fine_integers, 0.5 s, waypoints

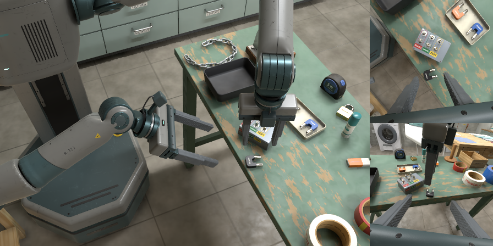R 515 366 111, 27 80 -54, 95 -32 0, 100. L 544 498 98, -1 5 -100, 43 90 4, 65. Camera 979 105 905, -56 23 -80, 38 92 0
51472,36554,11128,-19137,-13743,-10491,9987,54446,49785,9823,-6898,-30422,-726,6464

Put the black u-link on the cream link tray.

50637,33883,12469,-19126,-13777,-10424,9987,55116,48892,5500,-5115,-30965,-36,6463
